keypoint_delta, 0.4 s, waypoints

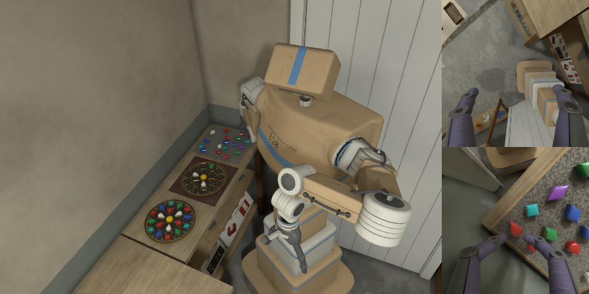R 27 1194 1466, 1 100 0, -97 1 -25, 29, tips 0 -23 146, 0 22 147. L 95 891 509, 0 100 0, -53 0 85, 126, tips 0 75 146, 0 -74 147. Base. Camera 2001, -8 66 75, 99 12 0

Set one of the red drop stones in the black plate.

R500507496502501503494500498t500501500i500500500 L500500500500500500500500500 B500500500
